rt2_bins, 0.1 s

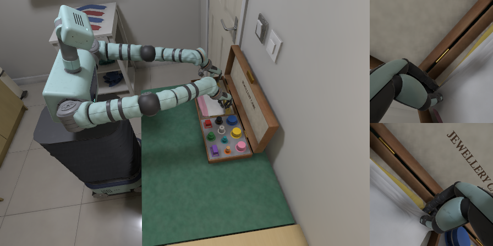R 780 -112 48, 0 0 -100, 100 0 0, 0, tips 13 31 104, 18 43 105, 4 45 105. L 777 81 46, 0 0 -100, -100 0 0, 1, tips 13 -31 104, 17 -43 105, 4 -44 105. Base. Camera 534 -813 883, 3 60 -80, 99 -13 -7

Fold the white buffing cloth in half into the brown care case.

0 129 128 128 128 128 128 255 128 128 128 128 128 128 128 128 128 129 128 128 128 128 128 255 128 128 128 128 128 128 128 128 128 128 128 128
